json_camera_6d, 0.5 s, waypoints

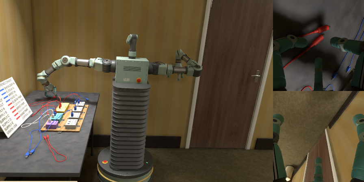R 401 -136 2201, -7 96 27, -9 -28 96, 142, tips 0 -82 147, 71 41 147, -71 41 147. L -808 43 2148, 22 70 68, 13 -71 69, 51, tips 0 34 138, 28 -17 135, -28 -17 135. Base. Camera 719, 7 -96 -27
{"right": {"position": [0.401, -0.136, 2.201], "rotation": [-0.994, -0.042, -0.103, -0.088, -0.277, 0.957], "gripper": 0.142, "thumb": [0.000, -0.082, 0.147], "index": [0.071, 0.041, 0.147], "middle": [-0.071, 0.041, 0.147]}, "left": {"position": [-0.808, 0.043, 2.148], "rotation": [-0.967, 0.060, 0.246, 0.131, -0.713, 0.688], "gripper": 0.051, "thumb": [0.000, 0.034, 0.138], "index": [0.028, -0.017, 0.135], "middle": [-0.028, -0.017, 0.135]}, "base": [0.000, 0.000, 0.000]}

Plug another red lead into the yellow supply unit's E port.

{"right": {"position": [0.402, -0.136, 2.201], "rotation": [-0.994, -0.043, -0.104, -0.088, -0.277, 0.957], "gripper": 0.142, "thumb": [0.000, -0.082, 0.147], "index": [0.071, 0.041, 0.147], "middle": [-0.071, 0.041, 0.147]}, "left": {"position": [-0.807, 0.043, 2.148], "rotation": [-0.968, 0.060, 0.246, 0.131, -0.714, 0.688], "gripper": 0.028, "thumb": [0.000, 0.023, 0.133], "index": [0.018, -0.010, 0.133], "middle": [-0.018, -0.010, 0.133]}, "base": [0.000, 0.000, 0.000]}
